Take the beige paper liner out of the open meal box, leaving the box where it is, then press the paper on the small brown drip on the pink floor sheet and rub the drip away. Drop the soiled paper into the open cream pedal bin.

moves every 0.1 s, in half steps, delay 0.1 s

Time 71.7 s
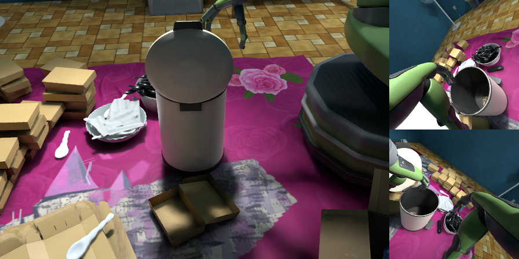C540 R542592546500600500400500494118t515472641i523610644m506610644e644484545 L522616492488597478587500450099t515517643i524402644m506402644e618499475

done
